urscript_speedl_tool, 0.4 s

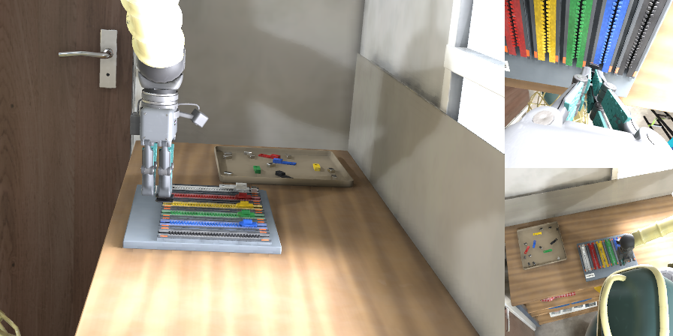R -144 427 1454, 0 100 1, -4 1 -100, 6. Base. Camera 509, 2 26 97, 100 -6 0

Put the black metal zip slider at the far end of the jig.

speedl(in_tool([-0.066, 0.168, 0.041, 0.00, 0.01, -0.19]), a=5)
rq_move(254)
set_base([0.000, 0.000, 0.000])
